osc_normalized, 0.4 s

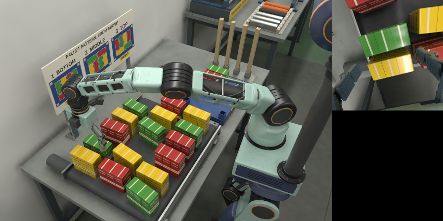R 652 239 141, 0 -1 -100, -100 9 0, 124. Base. Camera 56 843 1065, 29 -66 -69, -91 -41 0

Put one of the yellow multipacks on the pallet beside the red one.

[0.017, 0.168, -0.029, 0.003, 0.013, 0.012, -0.79, 0.000, 0.000, 0.000]
